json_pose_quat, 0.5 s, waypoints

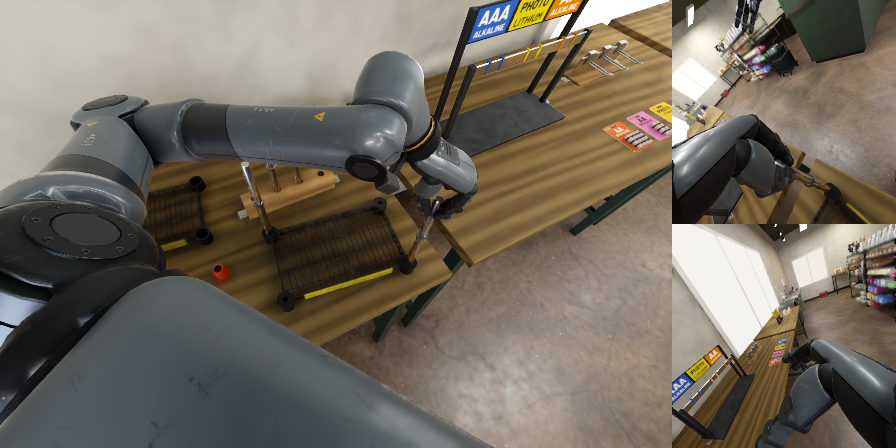R 465 -345 411, 59 61 -53, 72 -70 0, 96, tips 17 -13 122, 29 106 123, 6 107 125, -18 107 121. L 430 23 240, 3 1 -100, -41 91 0, 4, tips 17 -36 123, 24 -54 124, 6 -60 125, -14 -42 56. Base. Camera 109 32 644, 47 25 -85, 47 -88 0
{"right": {"position": [0.465, -0.345, 0.411], "rotation": [0.187, -0.805, -0.342, -0.446], "gripper": 0.096, "thumb": [0.017, -0.013, 0.122], "index": [0.029, 0.106, 0.123], "middle": [0.006, 0.107, 0.125], "ring": [-0.018, 0.107, 0.121]}, "left": {"position": [0.430, 0.023, 0.240], "rotation": [0.014, -0.211, 0.977, 0.004], "gripper": 0.004, "thumb": [0.017, -0.036, 0.123], "index": [0.024, -0.054, 0.124], "middle": [0.006, -0.060, 0.125], "ring": [-0.014, -0.042, 0.056]}, "base": [0.000, 0.000, 0.000]}

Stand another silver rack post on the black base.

{"right": {"position": [0.467, -0.345, 0.411], "rotation": [0.187, -0.806, -0.342, -0.446]}, "left": {"position": [0.430, 0.030, 0.233], "rotation": [0.005, 0.323, 0.946, 0.013], "gripper": 0.000, "thumb": [0.020, -0.059, 0.114], "index": [0.023, -0.042, 0.119], "middle": [0.006, -0.044, 0.118], "ring": [-0.013, -0.042, 0.057]}}
